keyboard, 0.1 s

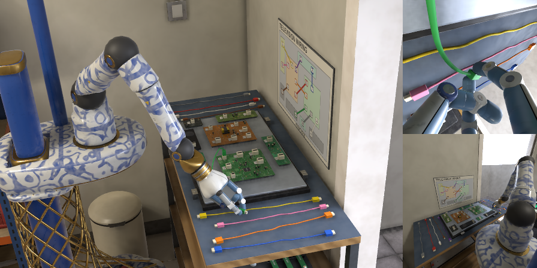R 44 1021 1347, 62 75 -22, 71 -66 -25, 17, tips 0 28 100, 16 4 149, -5 1 145. Base. Camera 1053, -3 49 87, 100 6 0

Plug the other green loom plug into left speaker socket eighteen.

> d3 f6 s1 x15
